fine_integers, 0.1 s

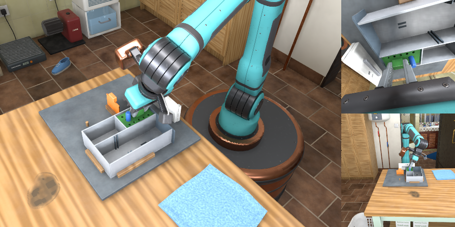R 643 126 80, 5 -42 -91, 99 12 0, 25. Camera 920 652 659, -42 -58 -70, -84 53 6
64269,12640,8037,18469,20948,-4096,2481

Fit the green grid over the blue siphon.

64261,12607,7914,18459,20944,-4116,3981
